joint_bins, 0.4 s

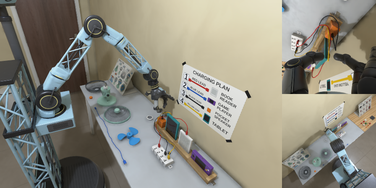R joints -3 35 -12 104 -22 25 -19, 783 -163 205, 27 -31 -91, 84 53 7, 26, tips 0 -26 158, 30 125 157, 0 23 160, -30 125 157. Torso joints 500. Base. Camera 206 -1011 940, 36 78 -52, 91 -41 2

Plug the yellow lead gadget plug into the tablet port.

128 129 128 127 128 127 128 44 128 128 128 128 128 128 128 128 128 128 128 128 128 128 128 128
